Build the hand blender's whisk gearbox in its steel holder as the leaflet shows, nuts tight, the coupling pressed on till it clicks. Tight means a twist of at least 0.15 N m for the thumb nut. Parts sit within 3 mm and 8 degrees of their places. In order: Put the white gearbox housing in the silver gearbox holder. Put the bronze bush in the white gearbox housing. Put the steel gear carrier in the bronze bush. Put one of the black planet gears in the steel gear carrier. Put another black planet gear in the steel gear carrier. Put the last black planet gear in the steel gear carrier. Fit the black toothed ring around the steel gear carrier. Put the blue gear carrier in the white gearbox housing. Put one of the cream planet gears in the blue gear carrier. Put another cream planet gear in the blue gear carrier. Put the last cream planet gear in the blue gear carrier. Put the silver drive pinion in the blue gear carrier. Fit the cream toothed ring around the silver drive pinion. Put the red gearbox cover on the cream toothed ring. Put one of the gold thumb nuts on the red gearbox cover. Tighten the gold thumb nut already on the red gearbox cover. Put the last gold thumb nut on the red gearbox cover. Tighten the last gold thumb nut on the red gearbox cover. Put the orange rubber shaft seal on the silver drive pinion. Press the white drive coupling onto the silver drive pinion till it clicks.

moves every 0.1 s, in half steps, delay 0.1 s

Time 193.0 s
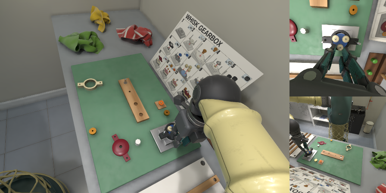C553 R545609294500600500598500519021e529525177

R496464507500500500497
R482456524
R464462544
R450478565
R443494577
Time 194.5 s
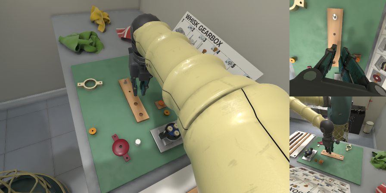C553 R508607342500600500598500519018e525517228

R456512560
R465510546e487514549
R476512530
R487514516
hold
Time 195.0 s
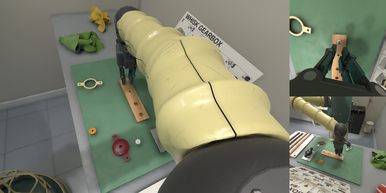C553 R497611357500600500598500519018e521519243

R499502502
hold
hold
R499500497
hold
hold
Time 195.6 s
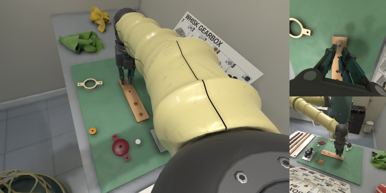C553 R497612357500600500598500519018e521520244

hold
R499510502
R499522502
R500528500
R500528500
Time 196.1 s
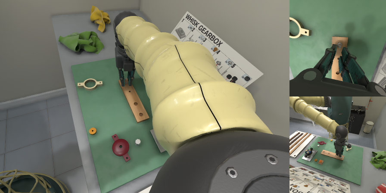C553 R497615358500600500598500519018e521521245

R500522500
R500516500
R498510499
hold
R499500502
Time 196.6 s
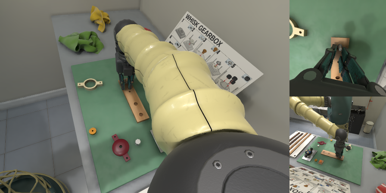C553 R497620357500600500598500519018e521524246

R499498502500498500494
hold
hold
hold
R500500500500500500488
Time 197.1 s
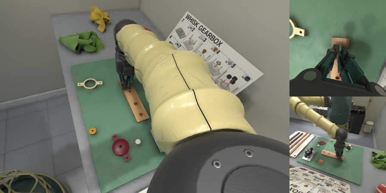C553 R497620358500600500598500520012e521524246

hold
hold
hold
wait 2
R500484500
R502468497
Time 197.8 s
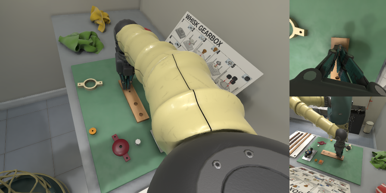C553 R497620358500600500598500520006e521524246

R510464485500502500500
R521468471
R536472452500502500500
R548476434500504500500
R557474423500506500500
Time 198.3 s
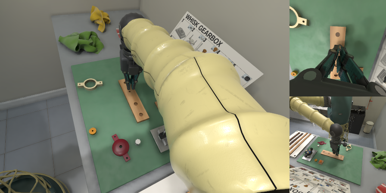C553 R503611349500600501598500518006e523519237

R561472418
R564472417497504501500
R562474419497506501500
R562474416498506499500
R563472415498504499500e508504407
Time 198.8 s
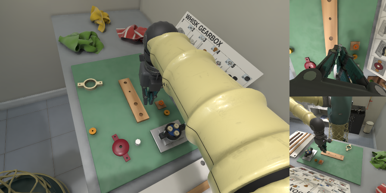C553 R520604327500600500599500513006e528517213

R562472416500504500500
R562476419500506500500
R559484421497506501500
R554492428497504501500
R542506446
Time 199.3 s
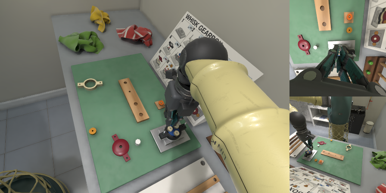C553 R538598304500600501600500509006e529518188

R527520465498502499500
R513526484
R501522498
R497512501
hold
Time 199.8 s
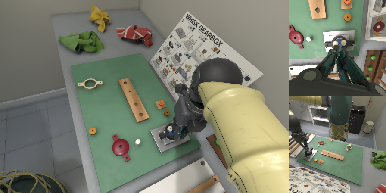C553 R543603298500600500600500508006e529521180

hold
hold
R498500503
hold
hold
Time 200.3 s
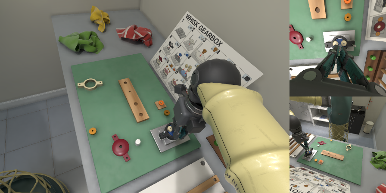C553 R543603298500600500600500508006e529521180

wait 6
R500498500
hold
R501502498
R502506497
R501506498
R500506500
hold
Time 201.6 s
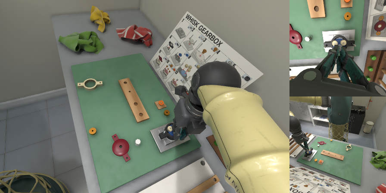C553 R544605297500600500600500508006e529522180

hold
hold
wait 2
R500506500
R500512500
hold
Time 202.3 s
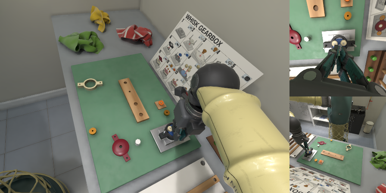C553 R544606297500600500600500508006e529522180

hold
hold
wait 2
R499500502
R498498503
hold
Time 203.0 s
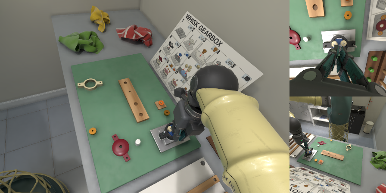C553 R544607297500600500600500508006e529522181

hold
hold
hold
R500500500500500500510
hold
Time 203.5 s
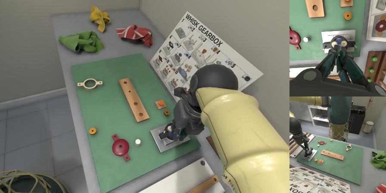C553 R544606298500600500600500508006e529522181

hold
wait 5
R496498502
hold
hold
R499500502500500500495
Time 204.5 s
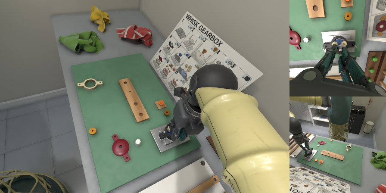C553 R543606298500600500600500508017e529522181

hold
hold
hold
R498498499500500500488
hold
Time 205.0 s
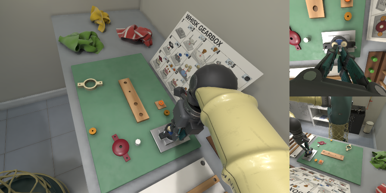C553 R543607298500600500600500508012e529522181

hold
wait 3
R499500502
R498500503
R498498503
R498498503
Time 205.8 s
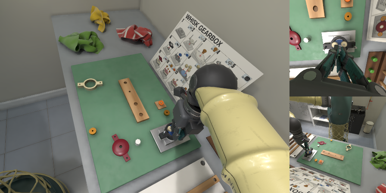C553 R543607298500600500600500508006e529522181

hold
R496498502
hold
hold
hold
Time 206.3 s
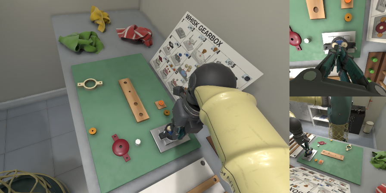C553 R543606299500600500600500508006e529522182

hold
hold
R500500500
R501500498
R499500497
R499500497
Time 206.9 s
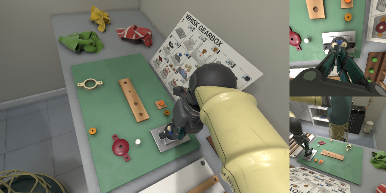C553 R543606298500600500600500508006e529522182

hold
hold
hold
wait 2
R499500502500500500510
hold
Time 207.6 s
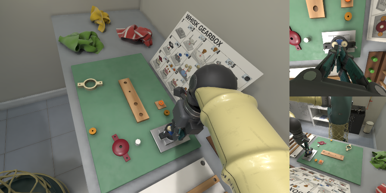C553 R543607298500600500600500508006e529522181

hold
hold
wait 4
R498480499
R493462503500502500540e498494496
R475462517501512498540
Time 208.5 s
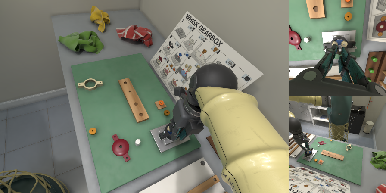C553 R543605298500600500600500508017e529522181

R454476534500522500540
R439490546500530500535
R428500551500534500500
R424506551500534500500
R426510552500534500500
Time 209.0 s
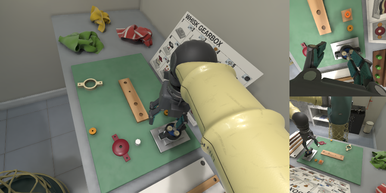C553 R530600307500600500599500486075e529517189

R426514552500536500500
R426516552500534500500e496492564
R425518553502534501500
R426518552502534501500
R426518552502534501500
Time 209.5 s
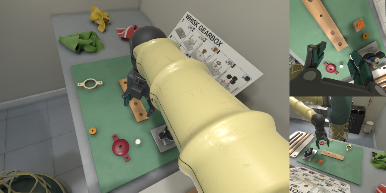C553 R509604321501600500589499454075e527513207

R427518553502534501500
R426518552500536500500
R426518552500536500500
R426518552502534501500
R427518550502534501500e480500571
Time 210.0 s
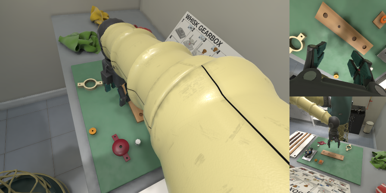C553 R489609335501600499568499427075e522509228

R428518551502534501500
R426518552502534501500
R427518550500534500500
R432516546500532500500
R444516538502528501500
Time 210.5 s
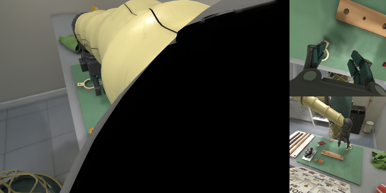C553 R469615349500600499540499408075e514507249

R457514529502522501500
R471514519502512501500
R482514512500506500500
hold
R499502502
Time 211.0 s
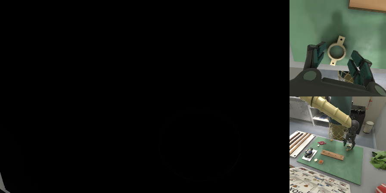C553 R458619356500600499523499403075e508508261

hold
hold
hold
R501500498
hold
hold
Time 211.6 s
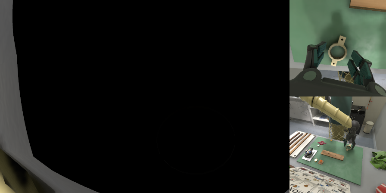C553 R458619357500600499523499403075e508508261

hold
R500510500
R500522500
R499524502
R499518502
